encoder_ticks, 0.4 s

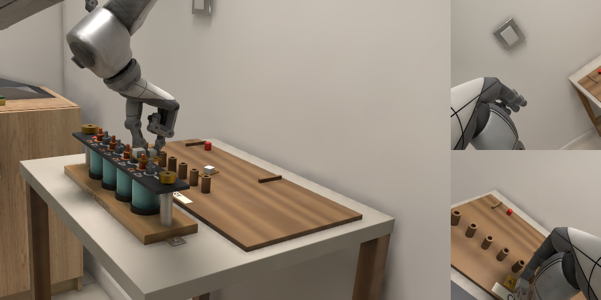R joints 113 50 -100 116 -112 65 -83, 555 -51 66, 3 1 -100, 100 4 3, 3, tips 16 36 134, 17 63 136, 7 49 68, -11 46 60. L joints 78 90 -36 125 92 -92 57, 540 342 305, 0 0 -100, -100 0 0, 104, tips 9 10 133, 25 -112 135, 6 -113 135, -11 -113 131. Torso joints 587. Base. Camera 111 -868 343, 58 76 -28, 81 -59 7
3331,2613,910,3371,774,2783,1098,3,16,36,134,17,63,136,7,49,68,-11,46,60,2930,3074,1642,3475,3089,1005,2692,104,9,10,133,25,-112,135,6,-113,135,-11,-113,131,587,0,0,2048

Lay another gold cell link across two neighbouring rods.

3402,2701,937,3466,855,2852,1124,0,17,50,129,19,50,131,7,48,68,-11,46,60,2930,3073,1642,3474,3088,1006,2692,104,9,10,133,25,-112,135,6,-113,135,-11,-113,131,587,0,0,2048
